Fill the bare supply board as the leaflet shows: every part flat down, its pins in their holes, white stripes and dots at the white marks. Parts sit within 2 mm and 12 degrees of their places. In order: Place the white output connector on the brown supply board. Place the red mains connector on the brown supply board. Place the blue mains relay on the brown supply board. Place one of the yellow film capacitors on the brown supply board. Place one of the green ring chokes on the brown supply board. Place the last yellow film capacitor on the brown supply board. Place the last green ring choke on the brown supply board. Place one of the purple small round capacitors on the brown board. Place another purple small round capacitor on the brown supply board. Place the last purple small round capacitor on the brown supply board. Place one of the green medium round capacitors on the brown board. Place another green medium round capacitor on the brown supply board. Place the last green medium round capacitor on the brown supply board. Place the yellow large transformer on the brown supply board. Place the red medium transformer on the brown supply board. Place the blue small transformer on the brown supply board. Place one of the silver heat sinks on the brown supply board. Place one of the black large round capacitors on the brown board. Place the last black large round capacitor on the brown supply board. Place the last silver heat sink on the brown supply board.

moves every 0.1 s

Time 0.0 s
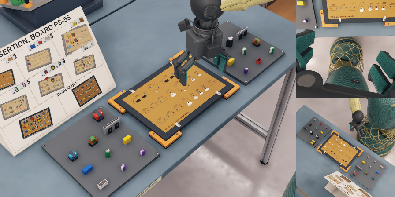C546 R537711475501600500589499545112e654628481

hold
B500500506
B500500521
R499500499 B500500538
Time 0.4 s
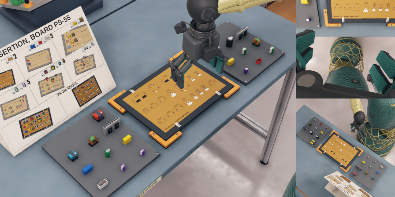C546 R533711471500600500587500548112e652628482

B500500551
R498500499 B500500556
R499500499 B500500552
B500500541
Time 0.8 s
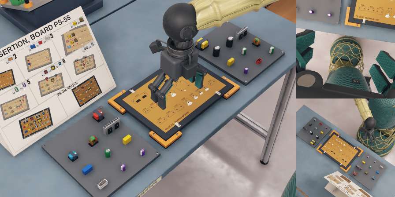C546 R519711454501600500579499562112e634628484

B500500524
R501499501
R502499502
R501500501
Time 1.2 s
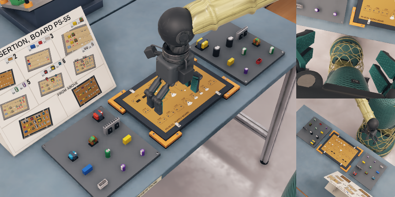C546 R518711451501600500577499564112e630628484

hold
hold
hold
hold
R496504497500496500500
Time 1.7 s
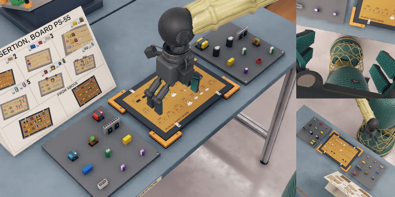C546 R518711451501600500577499564112e630628484

R490510494500491500492
R483517491500484500500
R478523488500479500475
R474527486500475500500e464521513
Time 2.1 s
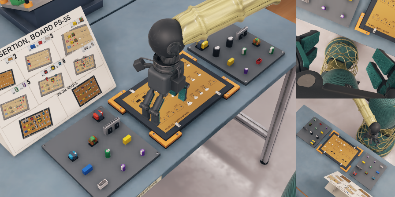C546 R511718448501600500561499580094e621632486

R472530484500472500471e460525514
R470531483500470500500e459527510
R470531482500470501471e460528508
R471532482500470501500
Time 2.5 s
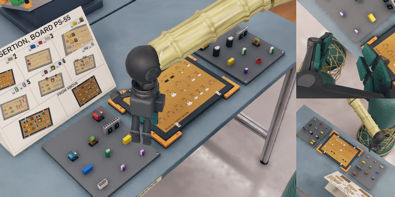C546 R498732440501600500520499598053e602644491

R471531483500471501473
R470531483500471501500e461532503
R470532483500470500500
R470532484499470500500
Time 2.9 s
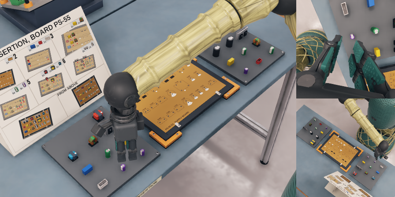C546 R487744433501600500480500598026e585658492

R471531483499471501500
R473527484500473501500e470531496
R477523487500476501500e474528496
R483518491500483501500e482520496
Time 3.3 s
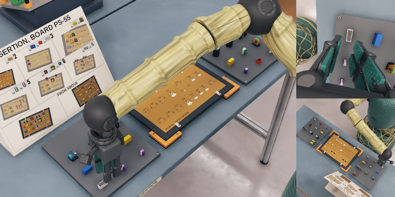C546 R473758426501600500438501578026e571672490

R489513494500489501500e488513497
R495508497500494501500e494507499
R498506499e498503500
Re500501500
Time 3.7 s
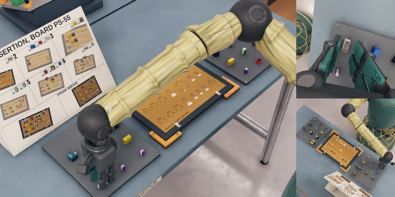C546 R470762424501600500429501571026e567676489

hold
hold
hold
R500506500
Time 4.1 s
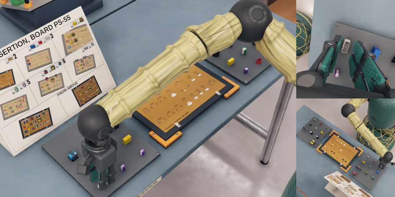C546 R470762424500600500429501571026e567676489

R499511500
R499511499
R500507500
hold
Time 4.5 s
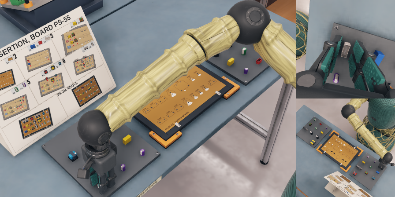C546 R470767424501600500429501571026e566677488

R500500500
R500500499500500500474
hold
hold
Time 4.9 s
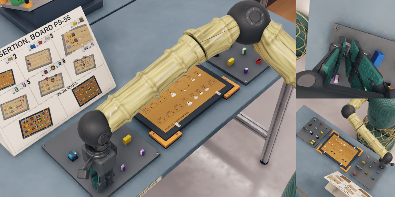C546 R470767424501600500429501571012e566677488

hold
hold
hold
R500494500
R501487501e503496501
